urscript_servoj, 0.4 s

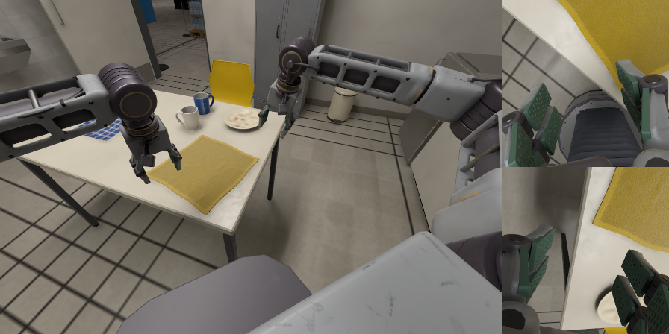R joints 104 68 -97 105 -89 82 -91, 593 -348 953, 24 5 -97, 76 62 22, 72. L joints 100 29 -91 105 85 -90 87, 545 29 951, 23 5 -97, 20 -98 0, 72. Torso joints 236. Camera 101 -36 1325, 65 -30 -70, -42 -91 0
servoj([1.8101, 1.1952, -1.6871, 1.8389, -1.5611, 1.4247, -1.5966]) # right
rq_move(92) # right
servoj([1.7397, 0.5069, -1.5905, 1.8306, 1.4886, -1.5780, 1.5171]) # left
rq_move(92) # left
set_torso([0.236])

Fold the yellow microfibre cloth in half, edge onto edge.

servoj([1.7432, 1.2600, -1.7105, 1.8987, -1.6230, 1.1887, -0.9638]) # right
rq_move(147) # right
servoj([1.7497, 0.3811, -1.6864, 1.9069, 1.3193, -1.5812, 1.8551]) # left
rq_move(146) # left
